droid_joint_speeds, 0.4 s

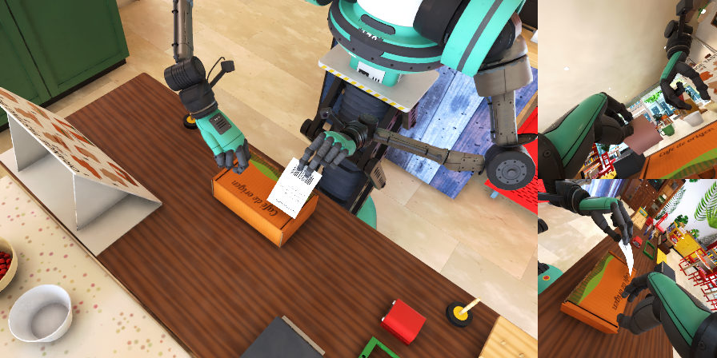R joints 93 46 -102 91 122 -53 -56, 477 -92 1027, 0 2 -100, 3 100 2, 29, tips 15 24 124, 23 69 125, 6 69 125, -10 40 66, -21 39 60. L joints 18 44 -74 127 101 73 -83, 400 58 1049, 92 -7 -38, -38 1 -93, 0, tips 13 -43 124, 23 -54 125, 2 -52 125, -10 -43 56, -22 -42 51. Torso joints 359. Base. Camera 913 310 1750, -50 -34 -80, -63 78 6

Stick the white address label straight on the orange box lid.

[0.00, 0.00, 0.00, 0.01, 0.00, 0.00, 0.01, 0.70, 0.000, 0.000, 0.000, 0.000, 0.000, 0.000, 0.000, 0.000, 0.000, 0.000, 0.000, 0.000, 0.000, 0.000, 0.000, 0.09, -0.68, -0.16, -0.52, -0.11, 0.08, -0.15, 1.00, 0.000, 0.000, 0.000, 0.000, 0.000, 0.000, 0.000, 0.002, -0.004, 0.000, 0.000, 0.000, 0.000, 0.000, 0.000, 0.000, 0.000, 0.000, 0.000]
